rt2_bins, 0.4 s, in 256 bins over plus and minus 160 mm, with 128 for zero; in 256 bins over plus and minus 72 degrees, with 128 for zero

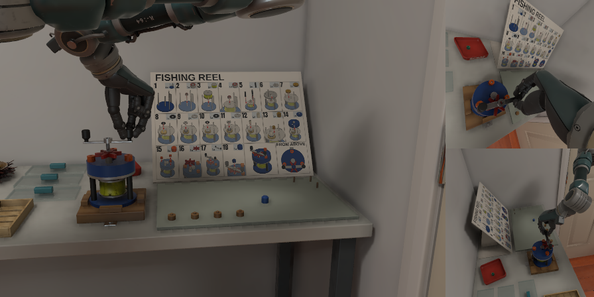R 476 -251 176, 0 1 -100, 74 -68 0, 6, tips 15 37 124, 24 56 125, 6 59 125, -10 43 56, -22 42 51. Base. Camera -369 -321 361, 96 -14 -26, -14 -99 1

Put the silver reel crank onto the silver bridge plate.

0 129 128 127 128 128 128 255 128 128 128 128 128 128 128 128 128 128 128 128 128 128 128 128 128 128
